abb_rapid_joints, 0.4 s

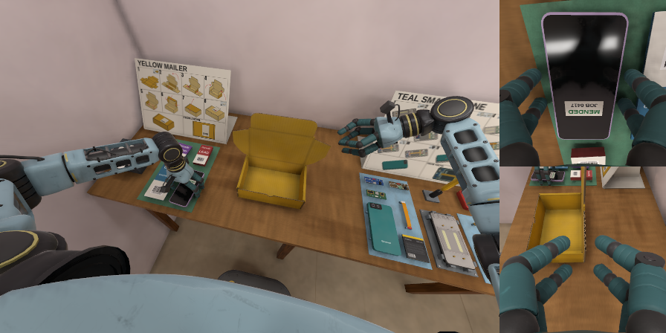R joints 49 41 -34 71 106 -87 17, 555 -187 219, 1 82 -58, 100 -2 0, 25, tips 18 -21 131, 19 21 131, -19 21 131, -19 -20 131. L joints 48 68 -76 107 68 -73 -56, 401 315 17, -3 1 -100, 11 99 0, 86, tips 19 51 131, 19 -51 131, -19 -51 131, -19 51 131. Torso joints 742. Base. Head 12 55. Camera 125 15 628, 56 12 -82, 21 -98 0
T_ROB_R: MoveAbsJ [49.1,41.0,-34.2,71.3,105.8,-87.1,16.6], vmax, fine, tool0;
T_ROB_R: g_MoveTo 25.2;
T_ROB_R: Set_thumb [18.4,-20.7,130.9];
T_ROB_R: Set_index [18.6,20.7,131.1];
T_ROB_R: Set_middle [-18.6,20.6,130.9];
T_ROB_R: Set_ring [-18.6,-20.5,130.8];
T_ROB_L: MoveAbsJ [48.2,67.6,-75.5,106.6,68.4,-72.6,-56.1], vmax, fine, tool0;
T_ROB_L: g_MoveTo 86.3;
T_ROB_L: Set_thumb [18.9,51.1,130.9];
T_ROB_L: Set_index [18.6,-51.4,131.1];
T_ROB_L: Set_middle [-18.6,-50.8,131.0];
T_ROB_L: Set_ring [-18.6,50.8,131.1];
Set_torso [741.8];
Set_base [0.0,0.0,0.0];
Set_head [12.0,55.0];

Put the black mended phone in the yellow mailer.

T_ROB_R: MoveAbsJ [49.1,41.0,-34.2,71.2,105.8,-87.1,16.6], vmax, fine, tool0;
T_ROB_R: g_MoveTo 25.7;
T_ROB_R: Set_thumb [18.4,-20.9,130.8];
T_ROB_R: Set_index [18.6,21.1,131.2];
T_ROB_R: Set_middle [-18.6,21.0,131.0];
T_ROB_R: Set_ring [-18.6,-20.8,130.9];
T_ROB_L: MoveAbsJ [48.1,67.8,-75.5,106.9,68.0,-72.3,-55.9], vmax, fine, tool0;
T_ROB_L: g_MoveTo 79.9;
T_ROB_L: Set_thumb [18.9,45.1,130.9];
T_ROB_L: Set_index [18.6,-46.4,131.1];
T_ROB_L: Set_middle [-18.6,-45.8,131.0];
T_ROB_L: Set_ring [-18.6,45.8,131.1];
Set_base [-0.1,0.0,0.0];
